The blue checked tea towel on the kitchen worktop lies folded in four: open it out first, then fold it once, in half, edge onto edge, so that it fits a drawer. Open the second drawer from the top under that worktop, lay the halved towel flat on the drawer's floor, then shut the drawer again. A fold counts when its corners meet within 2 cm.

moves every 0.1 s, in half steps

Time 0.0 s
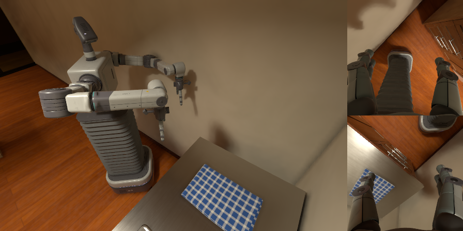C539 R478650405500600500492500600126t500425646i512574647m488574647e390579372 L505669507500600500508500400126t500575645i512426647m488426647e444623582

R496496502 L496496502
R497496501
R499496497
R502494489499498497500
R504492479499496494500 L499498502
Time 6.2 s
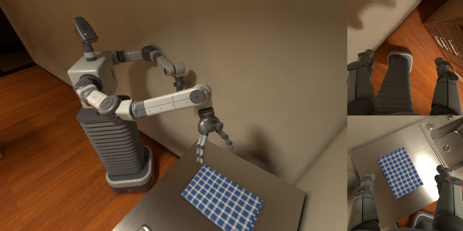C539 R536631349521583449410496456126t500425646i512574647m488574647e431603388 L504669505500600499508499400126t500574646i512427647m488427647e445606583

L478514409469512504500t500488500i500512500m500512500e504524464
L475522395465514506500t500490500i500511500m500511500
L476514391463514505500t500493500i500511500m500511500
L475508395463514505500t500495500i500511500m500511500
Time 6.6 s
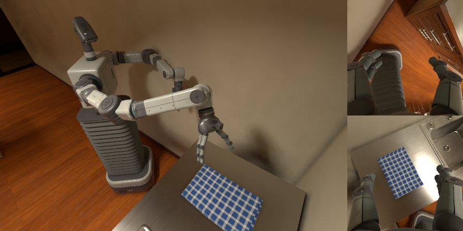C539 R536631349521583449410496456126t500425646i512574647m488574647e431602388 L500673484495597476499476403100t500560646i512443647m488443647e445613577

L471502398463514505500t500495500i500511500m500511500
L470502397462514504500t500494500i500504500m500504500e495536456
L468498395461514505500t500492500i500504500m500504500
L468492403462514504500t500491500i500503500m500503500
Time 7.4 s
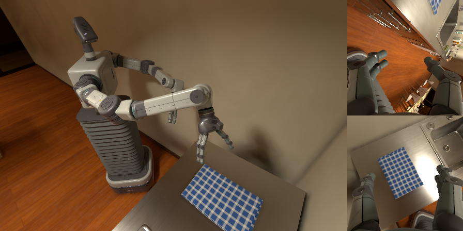C539 R536631349521583449410496456126t500425646i512574647m488574647e431602388 L488671441479572434485431430079t500550646i512454647m488454647e442627558

L462472423461514505500t500483499i500513499m500513499e480524444
L461472424461514505500t500501500i500499500m500499500e475526436
L467476438469512504500t500504500
L480486468483506501500
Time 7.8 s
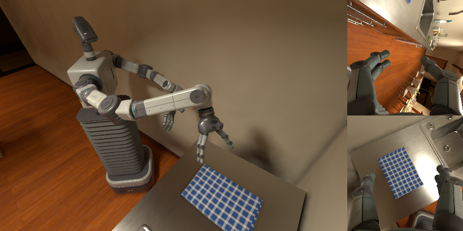C539 R536631349521583449410496456126t500425646i512574647m488574647e431602388 L481666425470552420482415451070t500544646i512458647m488458647e438631548

L491494492
hold
L497496505
hold
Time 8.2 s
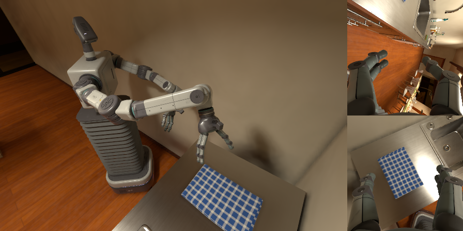C539 R536631349521583449410496456126t500425646i512574647m488574647e431602388 L480666424469550419482413453074t500546646i512455647m488455647e437632547

hold
L495494504
L494492506
hold
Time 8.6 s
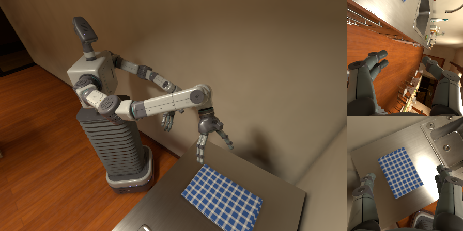C539 R536631349521583449410496456126t500425646i512574647m488574647e431602388 L480665424469550419482413453074t500546646i512455647m488455647e437632548

hold
L495496504
hold
R496498502
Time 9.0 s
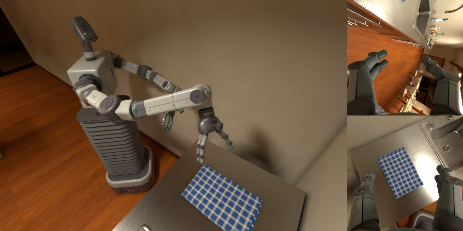C539 R536631349521583449410496456126t500425646i512574647m488574647e431602388 L480665424469550419482413453074t500546646i512455647m488455647e438632548

R498504503e507506507 L498506503e494518487
R498516503e508518505 L498516503499500502500e494540487
R498530503e509532501 L496530502e496558488
R499540502e508544498 L498536503e499566490
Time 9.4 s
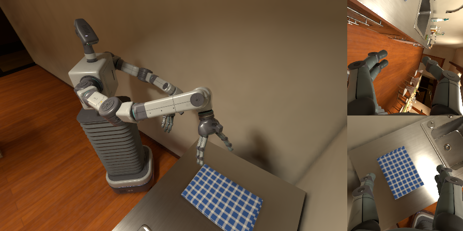C539 R536636349521583449410495456126t500425646i512574647m488574647e431606388 L480669424469550419483413454074t500546646i512455647m488455647e437640548

R499546502e507550497 L496546502e498570489
R496552502499500502500e506554494 L496554502500500500500e496572488
R495544504e508550495 L496546502e499564490
R496540502e508550495 L496542502e504560493
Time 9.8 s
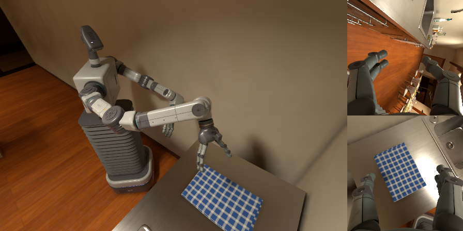C539 R536647349520583448410494456126t500425646i512574647m488574647e431616386 L480680424469550419483413453074t500546646i512455647m488455647e437655547

R496536502e508550495 L498538503e506558494
R498536503e508548495 L498536503e506558494
R498538503e508550495 L496538502e506558494
R496536502e508550495 L496538502500500500500e508558495
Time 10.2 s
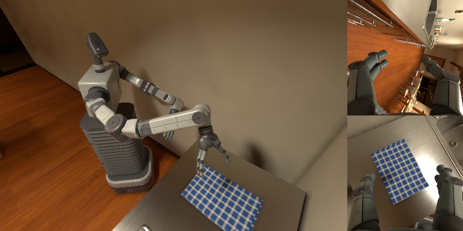C539 R536656349520583448410494456126t500425646i512574647m488574647e431627384 L480689424469550419483413453074t500546646i512455647m488455647e438668548

R496540502e509552494 L498540503e508560495
R496542502e509554494 L496540502e508564495
R496542502e509554494 L496542502e506564494
R498540503e510554495 L496542502e506562494
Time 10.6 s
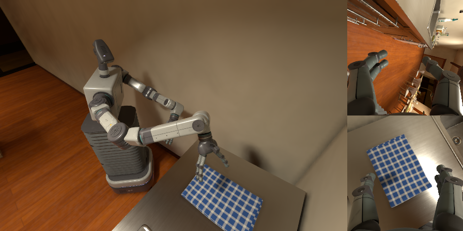C539 R536665349520583448410494456126t500425646i512574647m488574647e432638381 L480698424469550419483413453074t500546646i512455647m488455647e440682548

R496536502e510552495 L496536502e509560494
R496536502e510554495 L498536503e509560494
R496536502e510554495 L496536502e509560494
R497538501e510554495 L496540502e507564493
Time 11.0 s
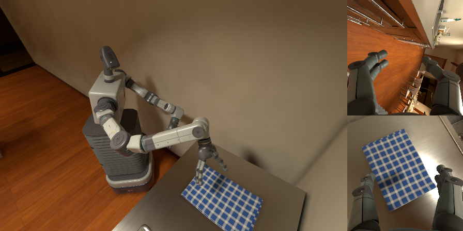C539 R536674349520583448410494456126t500425646i512574647m488574647e432649379 L480707425469550419483413453074t500546646i512455647m488455647e441696549

R498536503e510554495 L497538501e507564490
R496536502e510558495 L496538502e507566490
R494532501e510558495 L496534502e507566490
R494522501e512556496 L496524502e508562488
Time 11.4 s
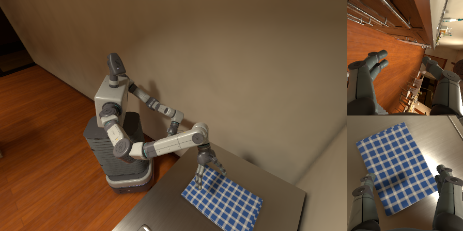C539 R536682349520583448410495456126t500425646i512574647m488574647e433660377 L480715425469550419483413453074t500546646i512455647m488455647e443710548

R493512503e511544498 L496514502e504550486
R493500503499500497500e509526501 L496502502499500497500e498528484
R495492504
R494492501
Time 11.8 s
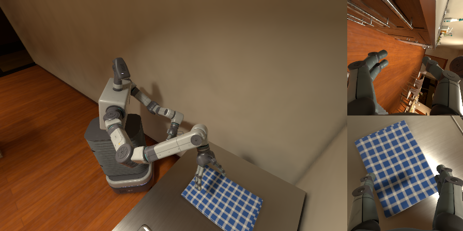C539 R536683349521583448410496456126t500425646i512574647m488574647e433666376 L480717425469550419482413453074t500546646i512455647m488455647e443718546

hold
hold
R525534483
R546562466
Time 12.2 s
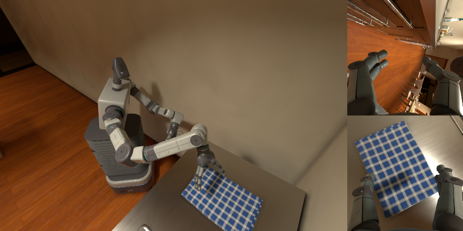C539 R537685348521583448410496456126t500425646i512574647m488574647e434666377 L480717425469550419482413453074t500546646i512455647m488455647e442717546

R553576458
R546568463
R530558476500500500500
R515550488
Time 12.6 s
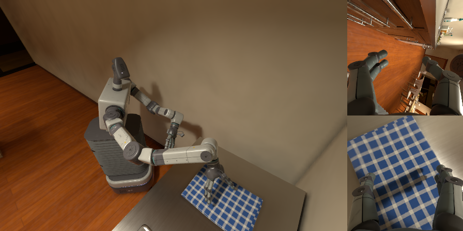C539 R547700340520583449410495456126t500425646i512574647m488574647e442669382 L480717424469550419482413453074t500546646i512455647m488455647e442717546

R505538496
R498528499498500499500
R497516501
hold
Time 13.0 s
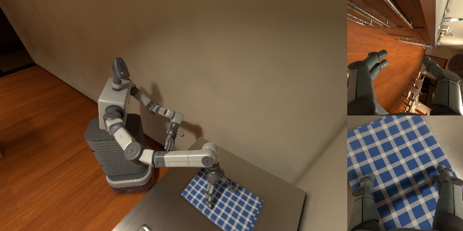C539 R548706339521583448410496456126t500425645i512574647m488574647e442671382 L480717425469550419482413453074t500546646i512455647m488455647e442717546

hold
L500498500
R497504505
R492504519501486503500
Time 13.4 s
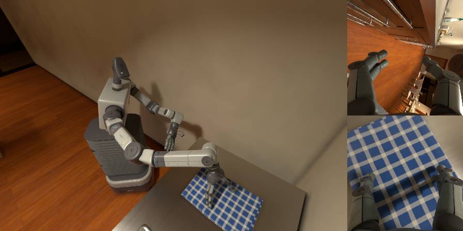C539 R548706339521583448410496456126t500425645i512574647m488574646e442671382 L480717425469550419482413453074t500546646i512455647m488455647e442717546

R489504536502472504500
R485504548502464504500
R486504551502464504500
R485504552502464504500
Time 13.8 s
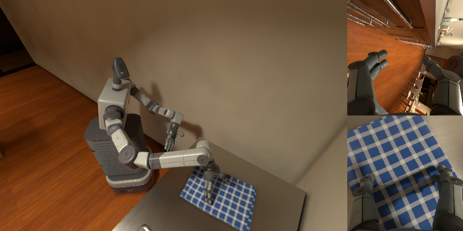C539 R546706347531584455421496439126t500425645i512574647m488575646e434673377 L480717424469550419482413453074t500546646i512455647m488455647e442717546

R486504551502464504500m500498501
R486504551502462504500
R488504552502462504500
R488504552501462506500m500497501
